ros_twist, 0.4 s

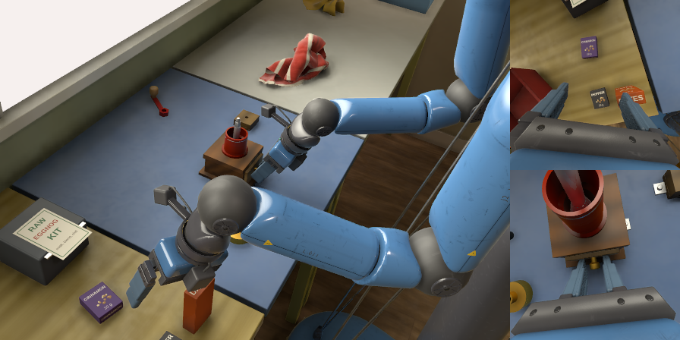R 397 -160 32, 45 -12 -88, -26 -97 0, 30. L 482 286 143, 37 -1 -93, -68 -69 -26, 94. Base. Camera 328 749 813, 7 -76 -65, -97 -19 11

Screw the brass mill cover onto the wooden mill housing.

right_twist: {linear: {x: -0.045, y: -0.039, z: 0.110}, angular: {x: -0.05, y: -0.14, z: -0.23}}
right_gripper: {position: 0.044}
left_twist: {linear: {x: -0.042, y: -0.161, z: -0.017}, angular: {x: 0.01, y: 0.22, z: -0.23}}
left_gripper: {position: 0.080}
cmd_vel: {linear: {x: 0.000, y: 0.000}, angular: {z: 0.000}}
